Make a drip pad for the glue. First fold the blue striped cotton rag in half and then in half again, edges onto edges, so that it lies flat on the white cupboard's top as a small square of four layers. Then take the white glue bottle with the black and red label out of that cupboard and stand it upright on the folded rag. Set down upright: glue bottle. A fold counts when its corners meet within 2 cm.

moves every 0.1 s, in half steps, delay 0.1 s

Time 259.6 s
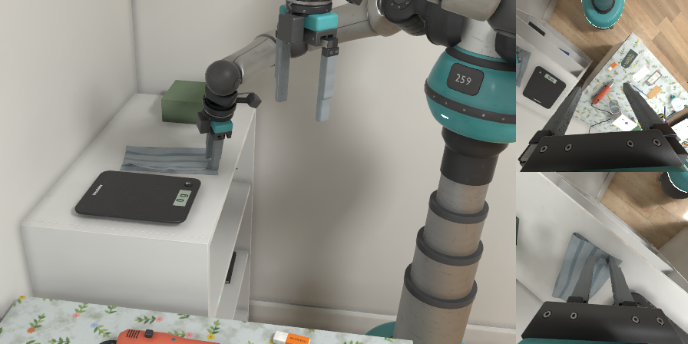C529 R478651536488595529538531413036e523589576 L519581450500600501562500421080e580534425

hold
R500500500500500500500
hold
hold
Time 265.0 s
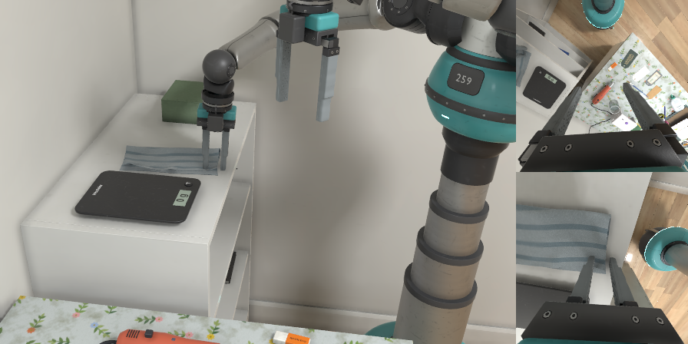C529 R480654535495600499600505497028e526581585 L519581450500600501562500421080e580534425

R502512501502498499500
R502514501
R502516501502500499500
hold
hold
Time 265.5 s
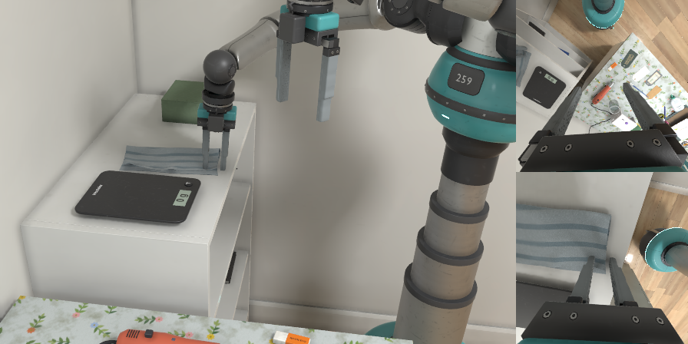C529 R480654535495600500600505497028e526581585 L519581450500600501562500421080e580534425

hold
R504518501
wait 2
R500518500502500499486
R494518502502500501472
R488518501501500504500
R486518502501500504500
R494518502
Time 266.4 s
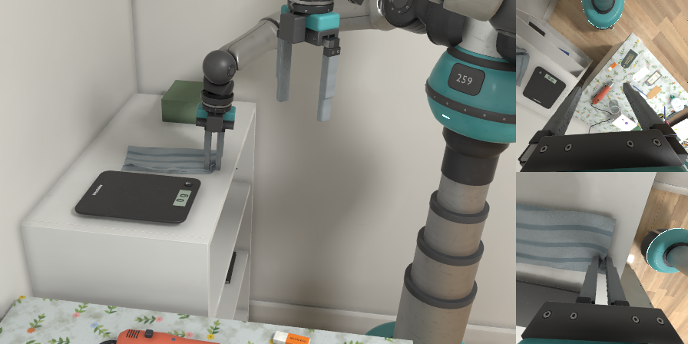C529 R478654535492600500600508497005e526581585 L519581450500600501562500421080e580534425

hold
hold
hold
R521512500
R541504497
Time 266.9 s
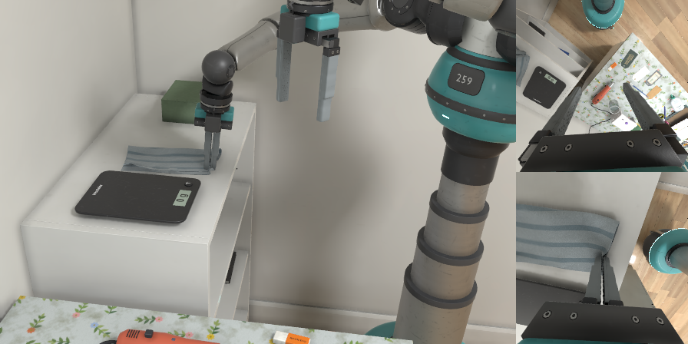C529 R478654535491600501600509498003e526581585 L519581450500600501562500421080e580534425

R559494494
R568482491
R564474490
R553472489
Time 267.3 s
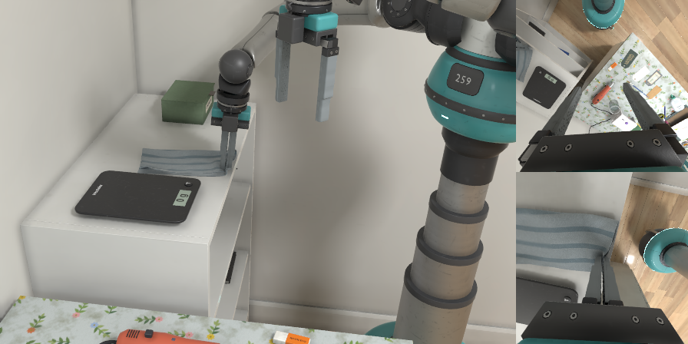C529 R490652533492600501600508498002e528573590 L519581450500600501562500421080e580534425

R543472492501502496500
R533472493500502494500
R509468495500500492500
R485466498500500492500
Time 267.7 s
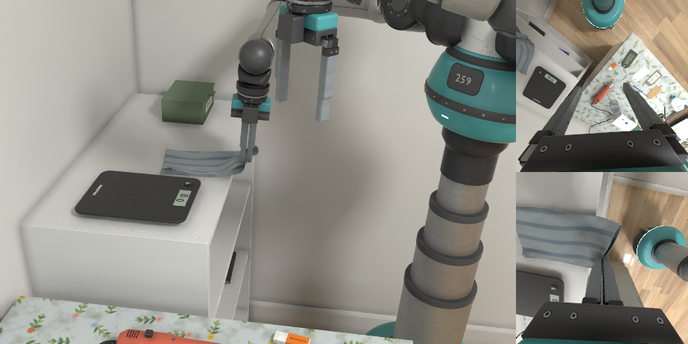C529 R499645532495600501600505497002e528568591 L519581450500600501562500421080e580534425

R462464498499500490500
R446466501499500490500
R436472502499500490500
R432480501499500490500
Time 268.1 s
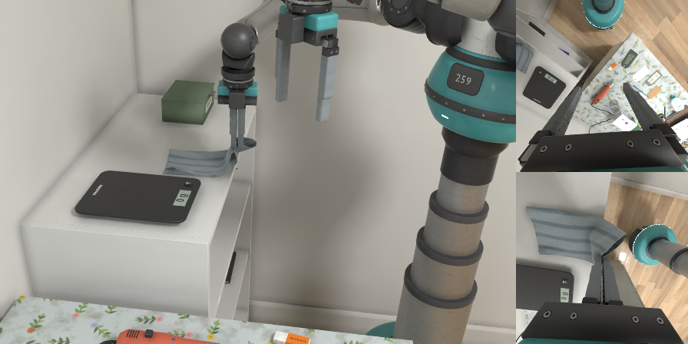C529 R489638532502600501600498497002e525575586 L519581450500600501562500421080e580534425

R436490502500500492500
R449498502500500494500
R471502500501500498500
hold
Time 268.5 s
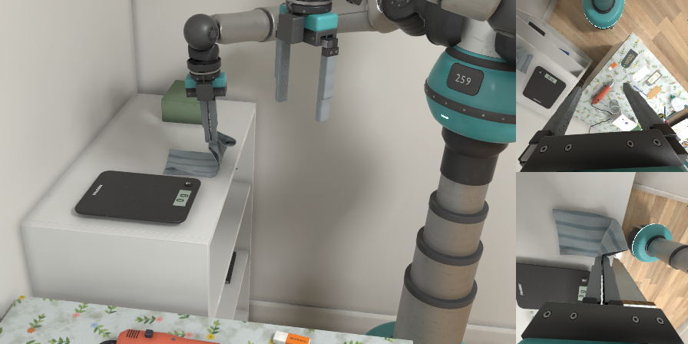C529 R477636532509600500600491497002e521582578 L519581450500600501562500421080e580534425

R500500500
hold
hold
hold
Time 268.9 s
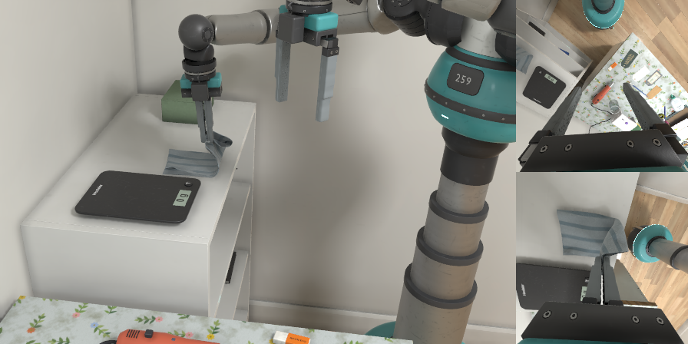C529 R477636532508600501600492497002e521582578 L519581450500600501562500421080e580534425

hold
R480502502499500498500
R459506503498502494500
R442518502500502494500
R437530503500502494500
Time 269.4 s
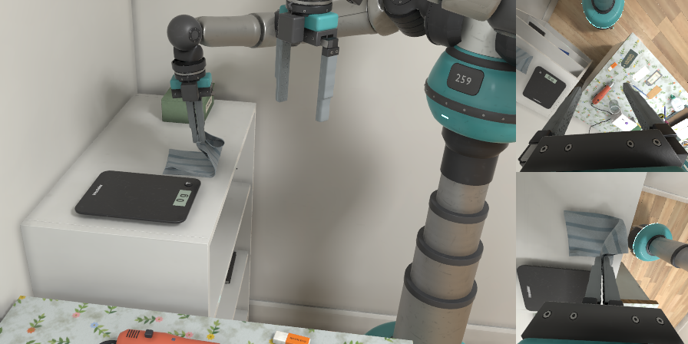C529 R469638532512599500599488496002e517585570 L519581450500600501562500421080e580534425

R440542502500502492500
R453550503500502492500
R470548502
R485540504500500500540
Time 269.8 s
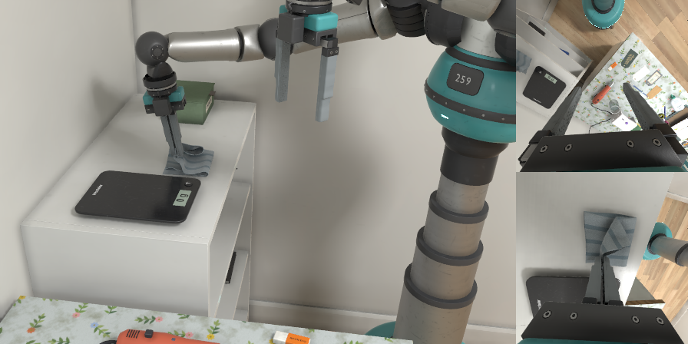C529 R459647532518598499598482495002e512586555 L519581450500600501562500421080e580534425

R495522504501500502540
R498508501501500502537
hold
hold
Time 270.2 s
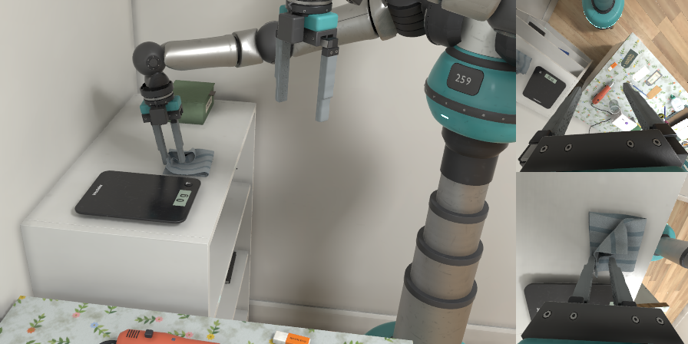C529 R458650533517599499598483495034e512587554 L519581450500600501562500421080e580534425

hold
hold
hold
hold
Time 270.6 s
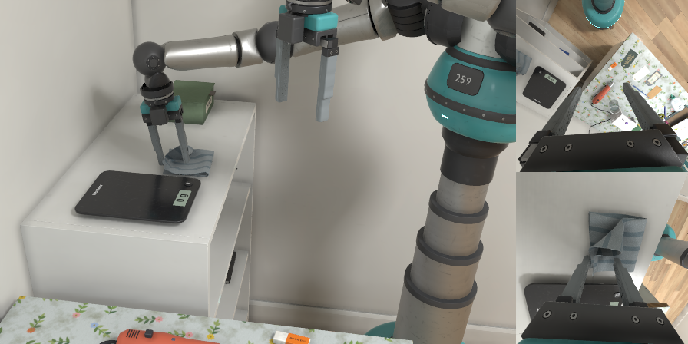C529 R458650533517599499598483495044e512587554 L519581450500600501562500421080e580534425

hold
hold
hold
hold
hold
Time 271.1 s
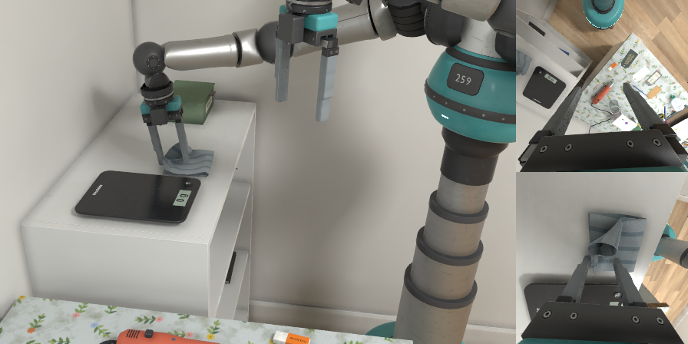C529 R458650533517599499598483495044e512587554 L519581450500600501562500421080e580534425

hold
hold
hold
hold
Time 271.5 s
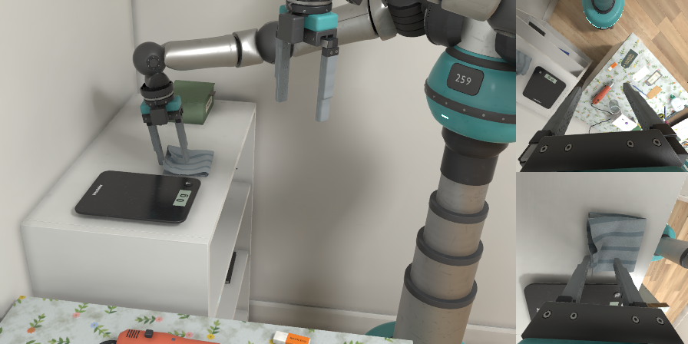C529 R458650533517599499598483495044e512587554 L519581450500600501562500421080e580534425

hold
R498500499500502500493
R495500495502502506500
R493500491502500514489
R491500492502500520500
